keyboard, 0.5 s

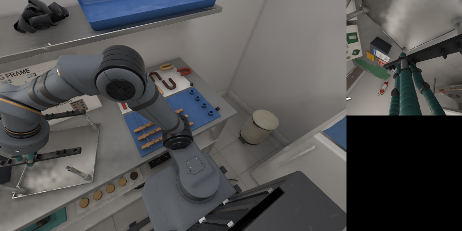R -498 474 166, -56 82 -12, 80 57 17, 26. Base. Camera 668, 0 81 59, 100 0 0

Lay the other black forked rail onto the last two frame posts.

> a10 s25 x11
